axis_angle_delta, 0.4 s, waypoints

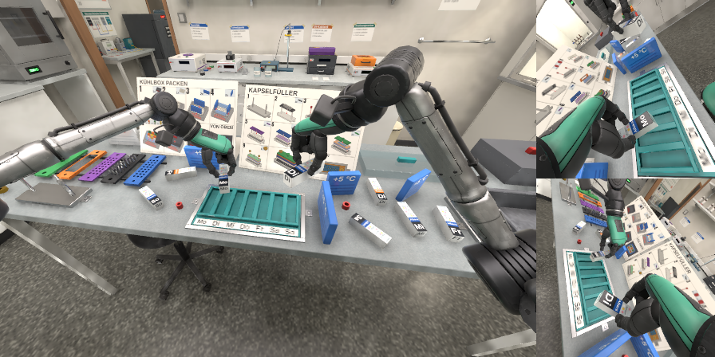R 468 -59 1085, -1 0 -100, 77 64 0, 11, tips 16 29 124, 16 64 125, 6 45 62, -10 43 56, -22 42 51. L 553 159 987, 0 -1 -100, -22 97 -1, 11, tips 16 -29 124, 16 -65 125, 6 -45 62, -10 -43 56, -22 -42 51. Base. Head 3 36. Camera 126 4 1342, 75 4 -66, 5 -100 0

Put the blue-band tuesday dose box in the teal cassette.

right position: 0.0 0.0 0.0; gripper: 0.0; thumb: 0.1 1.3 -0.4; index: 0.2 -1.4 -0.4; middle: 0.0 0.0 0.0; ring: 0.0 0.0 0.0; little: 0.0 0.0 0.0
left position: -2.0 4.1 -3.2; rotation: 0.00 0.01 -1.00 14.4; gripper: 0.0; thumb: 0.1 -1.3 -0.4; index: 0.2 1.3 -0.4; middle: 0.0 0.1 0.1; ring: 0.0 0.0 0.0; little: 0.0 0.0 0.0
base: 0.0 0.0 0.0
